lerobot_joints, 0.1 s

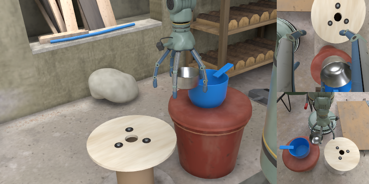R joints 8 21 -11 21 19 11 47, 511 24 515, 0 1 -100, 63 -78 -1, 174, tips 0 -93 191, 88 -29 191, 55 76 191, -55 76 191, -87 -28 191. Torso joints 41. Camera -247 616 969, 79 -43 -45, -51 -86 -7
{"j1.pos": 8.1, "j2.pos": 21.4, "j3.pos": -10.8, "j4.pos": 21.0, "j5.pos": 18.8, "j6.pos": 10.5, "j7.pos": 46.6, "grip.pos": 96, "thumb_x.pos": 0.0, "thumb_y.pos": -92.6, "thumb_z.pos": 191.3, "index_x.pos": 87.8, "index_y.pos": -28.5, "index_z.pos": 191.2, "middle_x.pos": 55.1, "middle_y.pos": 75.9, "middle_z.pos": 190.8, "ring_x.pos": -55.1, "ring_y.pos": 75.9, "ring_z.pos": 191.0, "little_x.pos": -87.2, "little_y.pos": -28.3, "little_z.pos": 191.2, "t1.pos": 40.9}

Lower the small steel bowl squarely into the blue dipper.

{"j1.pos": 14.0, "j2.pos": 21.4, "j3.pos": -10.7, "j4.pos": 19.6, "j5.pos": 15.3, "j6.pos": 12.2, "j7.pos": 49.8, "grip.pos": 87, "thumb_x.pos": 0.0, "thumb_y.pos": -92.5, "thumb_z.pos": 191.3, "index_x.pos": 88.2, "index_y.pos": -28.5, "index_z.pos": 191.1, "middle_x.pos": 47.1, "middle_y.pos": 63.9, "middle_z.pos": 194.8, "ring_x.pos": -47.3, "ring_y.pos": 65.1, "ring_z.pos": 194.0, "little_x.pos": -87.9, "little_y.pos": -28.6, "little_z.pos": 191.2, "t1.pos": 41.0}
